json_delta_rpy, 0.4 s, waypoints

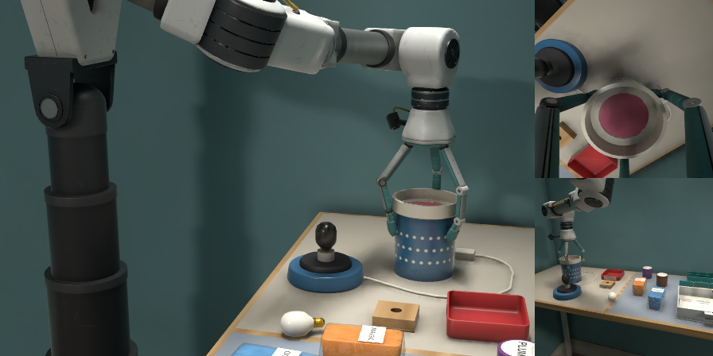R 557 176 77, 1 0 -100, 88 48 1, 92, tips 0 -54 199, 47 26 199, -43 26 199. Base. Camera 823 -1137 505, -37 89 -25, 92 38 -1

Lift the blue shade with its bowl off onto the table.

{"arm": {"position": {"x": -1.9, "y": -2.1, "z": -7.9}, "rotation": {"roll": -0.2, "pitch": 0.2, "yaw": -0.1}, "grip": 0.54, "thumb": {"thumb_x": 0.0, "thumb_y": -1.0, "thumb_z": 0.0}, "index": {"index_x": 0.6, "index_y": 0.1, "index_z": 0.5}, "middle": {"middle_x": -0.6, "middle_y": 0.0, "middle_z": 0.5}}, "base": {"forward": 0.0, "left": 0.2, "turn_left": 0.0}}
